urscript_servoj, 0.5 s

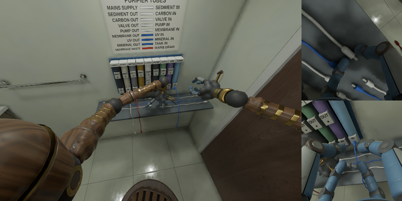R joints 63 89 -96 125 28 -33 -138, 772 -134 1160, 78 51 -36, -8 -49 -87, 40, tips 0 -30 179, 30 0 179, 0 30 179, -30 0 179. L joints 23 62 -73 74 59 -97 69, 786 98 861, 0 1 -100, -92 -40 0, 25, tips 0 22 179, 146 0 157, 0 -22 178, -146 0 157. Torso joints 337. Base. Head 15 44. Camera 118 19 1586, 69 19 -70, 26 -97 0
servoj([1.1006, 1.5505, -1.6812, 2.1892, 0.4851, -0.5830, -2.4011]) # right
rq_move(203) # right
set_thumb([0.000, -0.030, 0.179]) # right
set_index([0.030, 0.000, 0.179]) # right
set_middle([0.000, 0.030, 0.179]) # right
set_ring([-0.030, 0.000, 0.179]) # right
servoj([0.4077, 1.0906, -1.2796, 1.2977, 1.0238, -1.6944, 1.1994]) # left
rq_move(223) # left
set_thumb([0.000, 0.022, 0.179]) # left
set_index([0.146, 0.000, 0.157]) # left
set_middle([0.000, -0.022, 0.178]) # left
set_ring([-0.146, 0.000, 0.157]) # left
set_torso([0.337])
set_base([0.000, 0.000, 0.0000])
set_head([0.2630, 0.7663])

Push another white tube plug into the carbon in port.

servoj([1.0989, 1.5509, -1.6823, 2.1854, 0.4861, -0.5807, -2.4018]) # right
rq_move(202) # right
set_thumb([0.000, -0.030, 0.178]) # right
set_ring([-0.030, 0.000, 0.178]) # right
servoj([0.4108, 1.0797, -1.2824, 1.2973, 1.0118, -1.6781, 1.1956]) # left
set_index([0.145, 0.000, 0.158]) # left
set_middle([0.000, -0.021, 0.179]) # left
set_base([0.000, 0.000, 0.0004])
set_head([0.2612, 0.7668])
